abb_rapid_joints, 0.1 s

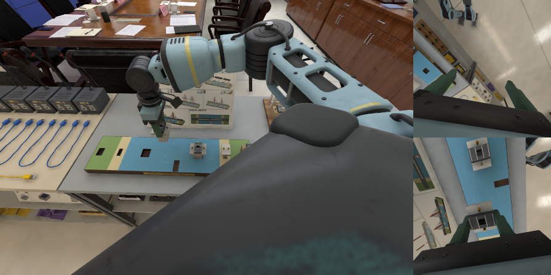R joints 112 29 -105 85 95 -78 5, 539 -155 959, -1 0 -100, -77 64 0, 50. L joints 127 65 -79 121 -67 109 -119, 360 304 1181, 0 0 -100, 0 100 0, 110. Torso joints 475. Base. Head -38 51. Camera 128 -46 1389, 50 -39 -78, -61 -79 0
T_ROB_R: MoveAbsJ [111.7,28.5,-105.1,84.9,95.4,-77.8,4.9], vmax, fine, tool0;
T_ROB_R: g_MoveTo 49.7;
T_ROB_L: MoveAbsJ [126.6,64.5,-79.1,120.8,-67.4,109.5,-118.9], vmax, fine, tool0;
T_ROB_L: g_MoveTo 110.0;
Set_torso [474.6];
Set_base [0.0,0.0,0.0];
Set_head [-37.9,51.1];

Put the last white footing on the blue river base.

T_ROB_R: MoveAbsJ [111.9,29.0,-105.0,85.6,95.4,-77.8,5.1], vmax, fine, tool0;
T_ROB_R: g_MoveTo 39.7;
T_ROB_L: MoveAbsJ [126.8,64.4,-79.0,121.3,-67.1,109.5,-118.3], vmax, fine, tool0;
Set_base [19.0,16.2,-0.1];
